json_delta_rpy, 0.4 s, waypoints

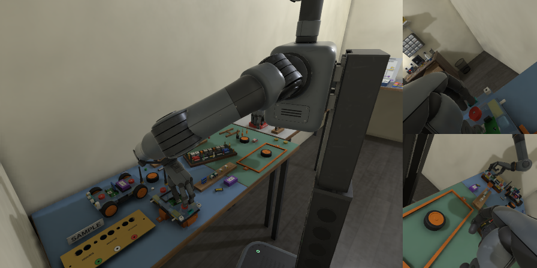R 265 -371 121, 0 1 -100, 12 99 1, 31, tips 17 14 109, 27 79 110, 6 44 75, -13 40 67. L 351 306 82, -13 5 -99, 95 -27 -14, 36, tips 18 -23 122, 26 -76 125, 6 -76 124, -13 -40 67. Base. Camera -38 802 632, 46 -78 -42, -87 -50 -4

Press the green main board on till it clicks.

{"right": {"position": {"x": 1.7, "y": 2.0, "z": 0.8}, "rotation": {"roll": -0.1, "pitch": 0.1, "yaw": 0.0}, "thumb": {"thumb_x": -0.1, "thumb_y": -0.5, "thumb_z": 0.0}, "index": {"index_x": 0.1, "index_y": 0.1, "index_z": 0.8}, "middle": {"middle_x": 0.0, "middle_y": 0.0, "middle_z": 0.1}, "ring": {"ring_x": -0.1, "ring_y": 0.0, "ring_z": 0.1}}, "left": {"position": {"x": 3.4, "y": 0.9, "z": -3.3}, "rotation": {"roll": -0.4, "pitch": -0.5, "yaw": 0.1}, "grip": 0.48, "thumb": {"thumb_x": -2.5, "thumb_y": 10.7, "thumb_z": 2.2}, "index": {"index_x": -0.1, "index_y": -0.2, "index_z": 0.0}, "middle": {"middle_x": 0.0, "middle_y": -0.2, "middle_z": 0.1}, "ring": {"ring_x": 0.0, "ring_y": 0.0, "ring_z": 0.6}}}
